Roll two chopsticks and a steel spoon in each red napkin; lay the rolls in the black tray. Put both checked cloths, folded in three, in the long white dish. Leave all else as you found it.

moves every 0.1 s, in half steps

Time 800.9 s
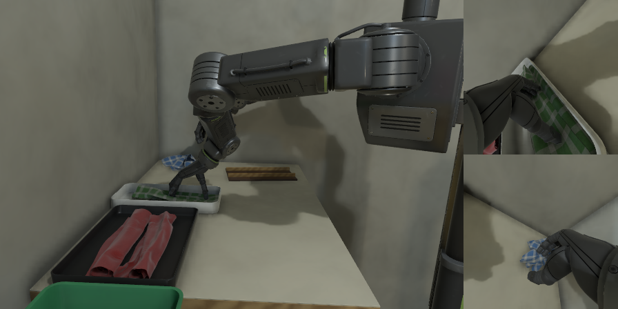C514 R476561550492600503408492539040t512513604i517565606m503565605r489566602l476568592e574497542 L470589485496600497599504488081t513511603i517411604m503414605r489413603l477415587e492504419

L494500499t500501500
Lm501497500
Lt500499500i500497498m501497500
hold
Lt501498500
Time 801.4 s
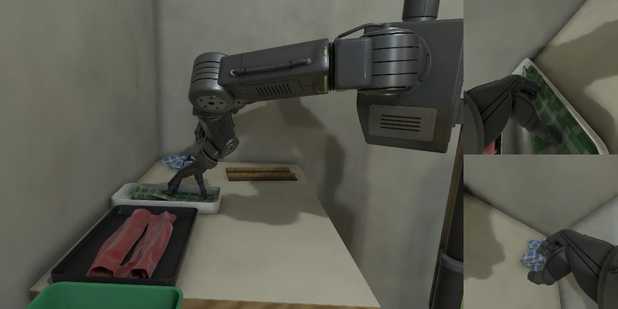C514 R476561550492600503408492539040t512513604i517565606m503565605r489566602l476568592e574497542 L469589485496600497599504488081t512511603i517412604m503411606r490411603l477413586e492505419

Li501497498
Lt502498500
Lt503498500m500498499
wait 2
Lt501498501i500498499
L500496498500500498500i500499500m501500500
L500492500499498490500m500501500
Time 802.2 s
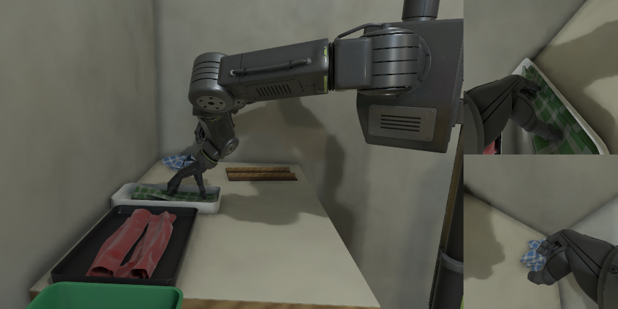C514 R476561550492600503408492539040t512513604i517565606m503565605r489566602l476568592e574497542 L469589485496600497599504487081t515509603i518412605m504410605r490411603l477413586e492505419

L498490500498498480500t499497502i500502501m500504501r500503500l500502501
L494488499497498475500t497498502
L492488499497498475500t497496501m500504500l500502501
L490490501498498482500i499504500m500505500r500504499
L490494501500498486500t500496501i499501500m500501500r500505500l500503502
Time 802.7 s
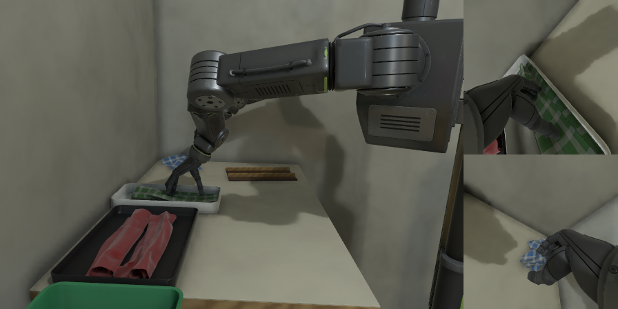C514 R476561550492600503408492539040t512513604i517565606m503565605r489566602l476568592e574497542 L468587485511599495599488489077t512504605i518415606m504415605r490415602l477415587e491504418

L492496499t500501500m500501500r499502500l500502501
L492498497t500496500i500504500m500505500r499503500l500501501
L494500497500498500500t500497499m500505500r500504500l500504502
L494500499m500505500l500505502
L494500499500498500500t500497500i500503500m500505500r500505500l500504502
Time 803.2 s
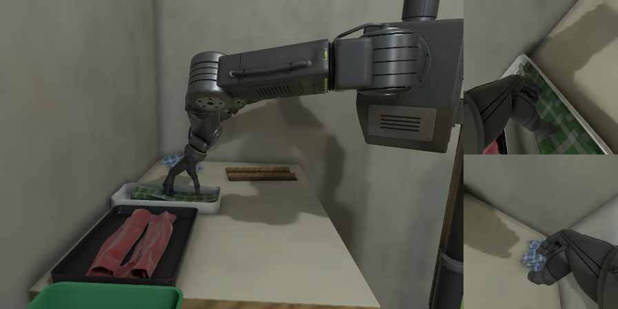C514 R476561550492600503408492539040t512513604i517565606m503565605r489566602l476568592e574497542 L466587486515599495598485490067t513500604i518421606m503420605r490421602l477420590e491504417

L492500499500498500500t500495500i500504500m500505500r500505500l500503501
L492500497500498500500t500494500m500505500l500505501
L494500497500498500500i500506500m500505500r500505500l500504501
L494500497500498500500t500496500i500503500m500505500r500505500l500506501
L494500499500498500500t500495500i500506500m500505500r500505500l500506500
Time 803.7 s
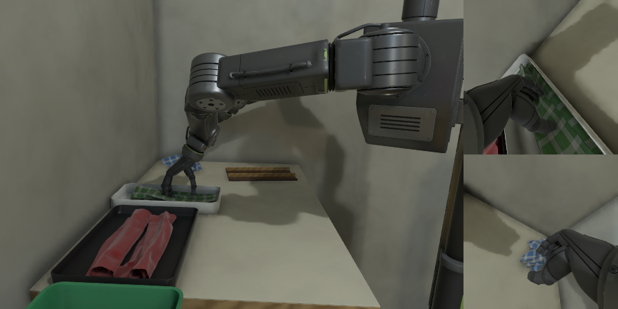C514 R476561550492600503408492539040t512513604i517565606m503565605r489566602l476568592e574497542 L464587485515599495598485492054t513494604i518427606m503427605r490428602l477427592e492505418

L494500499i500503500m500505500r500505500
L494500499500498500500t500496500i500504500m500505500r500505500l500504500
L492500497t500496500i500504500m500505500r500505500l500504500
L492500497t500496500i500504500m500505500r500505500l500506500
L492500497500498500500t500496500i500505500m500505500r500505500
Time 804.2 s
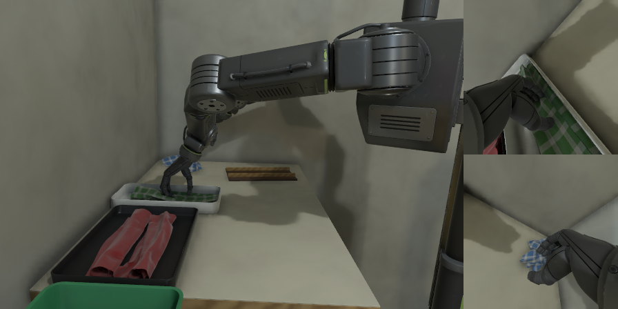C514 R476561550492600503408492539040t512513604i517565606m503565605r489566602l476568592e574497542 L463587486515599495599485493041t513488604i518434606m503434605r490435602l477435592e492505418

L494500497t500496500i500505500m500505500r500505500l500505500
L494500499t500496500i500506500m500505500r500505500
L494500499t500493500i500506500m500505500r500505500l500505500
L494500499t500496500i500506500m500505500r500505500l500504500
L494500497t500493500i500506500m500505500r500505500l500505500
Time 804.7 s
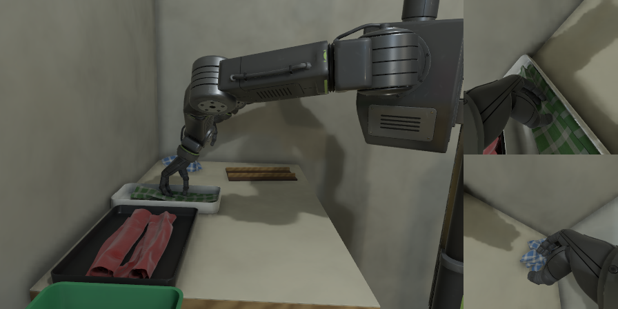C514 R476561550492600503408492539040t512513604i517565606m503565605r489566602l476568592e574497542 L461587486515599495599484494026t513481605i518442606m503441605r490443602l477442592e492506419

L494500497t500496500i500506500m500505500r500505500l500504500
L494500497501500504500t500495500m500505500
L498500498502500514500t500496500m500504500
L504502499503500525500t500496499i500504499m500501500r500505500l500505500e503496510
L506502499502500531500t501488497i499508498m500503499r500506500l500507500
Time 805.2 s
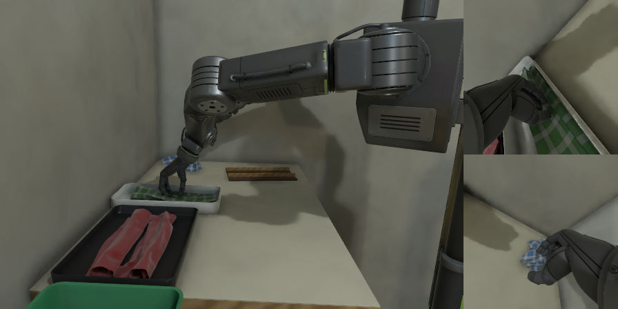C514 R476561550492600503408492539040t512513604i517565606m503565605r489566602l476568592e574497542 L459588486509600496599491494014t513474604i518449606m503448605r490449602l477447592e492506419

L506500499501500528500t502483494i499511496m500505498r500506500
L506500499502500518500t501487496i500508498m500504499
Lt500496498i500503499r500503500l501502500
Lt500501501i500501500
L500498498t500503501i500501500r500502500l500502500
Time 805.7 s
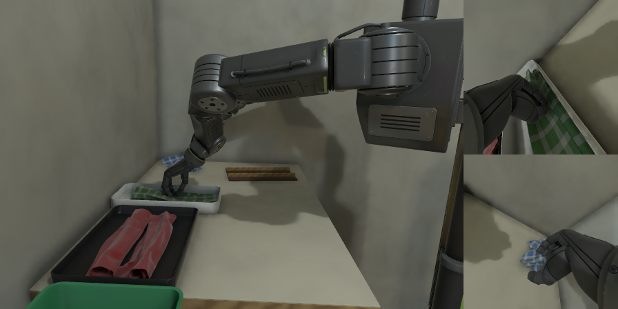C514 R476561550492600503408492539040t512513604i517565606m503565605r489566602l476568592e574497542 L460588486496600497600504494000t513465602i517455604m503452604r490456602l477454592e493505420

Lt500504502i500500501m500499501
Lt500504502r500501500
Lr500501500l500501500
L502500498m500501500r500502500l500502500
L502502498
L502504498
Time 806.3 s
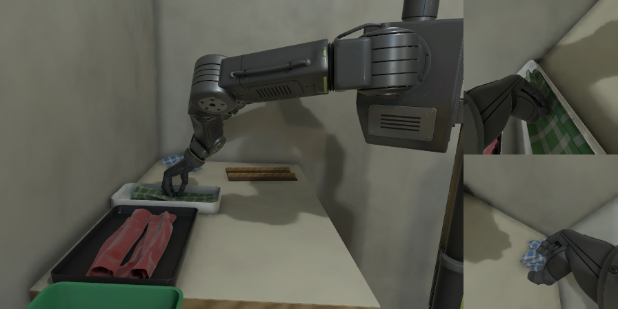C514 R476561550492600503408492539040t512513604i517565606m503565605r489566602l476568592e574497542 L460588486496600497600504494003t513469604i517455605m503452605r490458603l476456592e493505420

Lt500501500
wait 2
L500502498
L498502498t500503501i500497501m500498501r500496500l500496500
L496502498t500504501i500494501m500497501r500493500l500493500
L494502497t500508501i500489501m500492501r500489500l500487500
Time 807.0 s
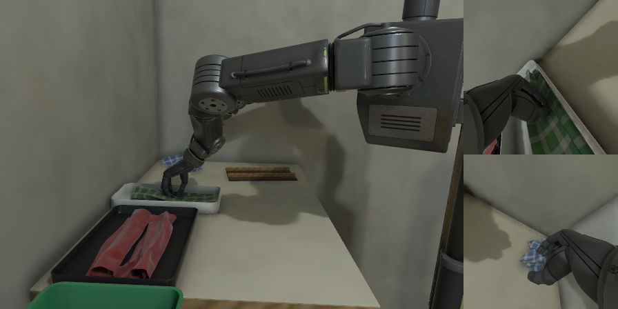C514 R477561550492600503408492539040t512513604i517565606m503565605r489566602l476568592e574497542 L459588486496600498600504494005t513470604i517453606m503451605r490455602l476454592e493506420

L494502497t500504501i500494500m500496501r500493500l500492500
L494502497t499510500i500489499m500491500r500490500l500490500
L494502497t499506500i500495499m500496500r500496500l500497500
L494502497t499512500i500489499m500490500r500492500l501493500
L494502499t500509501i500494500m500494500r500497500l501497500
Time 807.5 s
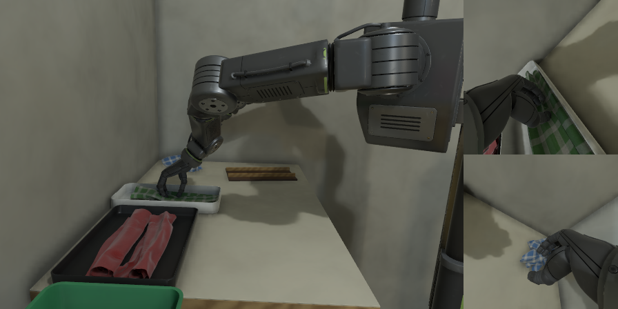C514 R476561550492600503408492539040t512513604i517565606m503565605r489566602l476568592e574497542 L458588486496600498600504494025t513478604i518440605m503441605r490443602l477440592e493506420

L494502499t500514500i500489500m500489500r500492500l500492500
L494502497t500512500i500494500m501493500r500495500l500496500
L496502498t500515499i500496500m501490499r500492500l500493500
L496502498t500514500i500498501r500493500l500495500
L494502497t500514500i500498501m500492500r500490500l500495500
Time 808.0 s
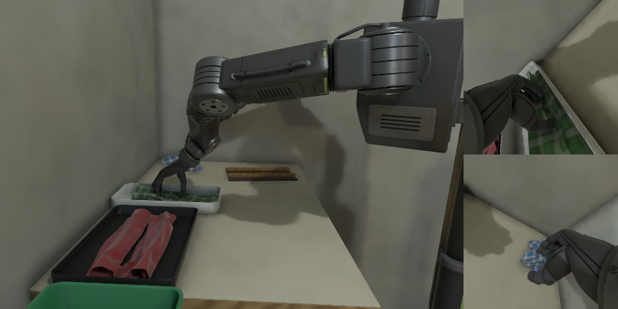C514 R476561550492600503408492539040t512513604i517565606m503565605r489566602l476568592e574497542 L456588486496600498600504494049t512492604i518432605m504429604r490434602l477432592e493506421

L494500497t501513500i500496501m500493500r500489499l500494500
L494502497i500496500m499498501r500494500
L496502498t501509499i500495500m499499501r500496500
L496502498l500497500
L496502498t501503500i500501500r500501500l500499500
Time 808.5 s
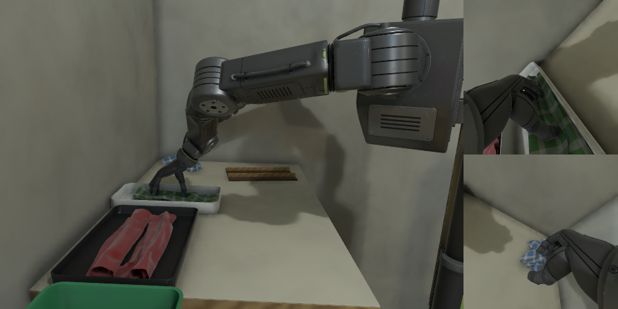C514 R476561550492600503408492539040t512513604i517565606m503565605r489566602l476568592e574497542 L454589486496600498600504494065t513503603i518427606m503425605r490425602l477425592e493507421

L494500499t500498501i500501500r500501500l500499500
L494500499i500496500m500497500r500497500l500497499
L494502499t500496501i500493500m500496500r500495500l500495498
L494502497t500498501i500493500m500495500r500494500l500494498
L494502497t500499501i500495500m500496500r500495500l500495498
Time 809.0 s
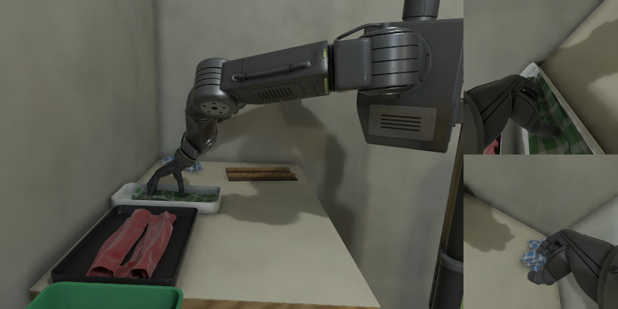C514 R477561550492600503408492539040t512513604i517565606m503565605r489566602l476568592e574497542 L453588486496600497600503494070t512504604i518421606m503421605r490421602l477420590e493507421

L494502497t501500501i500496500m500496500r500495500l500495498
L492500499t501501501i500496500m500496500r500496500
L492500499t501502501i500496500m500495500r500496500l500497498
L494502499t501502500i500496500r500496500l500497499
L494502497t501502499i500496499m501495500r500495500l500496498
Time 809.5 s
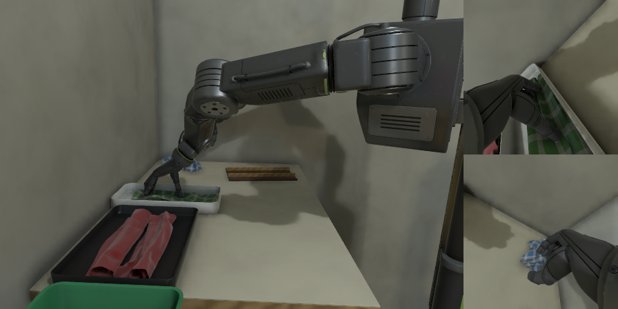C514 R476561550492600503408492539040t512513604i517565606m503565605r489566602l476568592e574497542 L451589486497600497600503494081t513508604i518414605m503415606r490414602l477416588e493507421

L494500497500500502500t501502499m501496500
L494500497m501496499
Lt500501500m500497500
Lm500497500
Lt500499500m500499500
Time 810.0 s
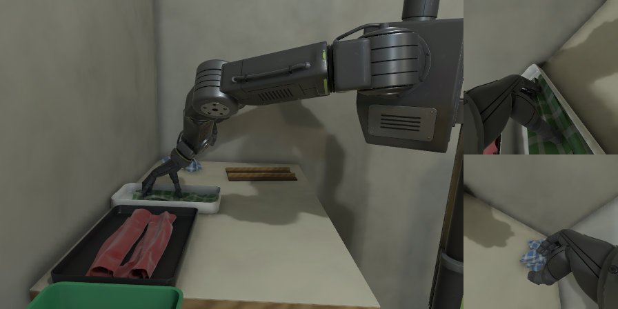C514 R476561550492600503408492539040t512513604i517565606m503565605r489566602l476568592e574497542 L450589486496600497600504494081t513511603i518412605m504410605r490412602l477413586e493508421

Lt500498500m500501500
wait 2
Lt500498501
Lt500497501
L502498498t500496501
L502494498t500495501
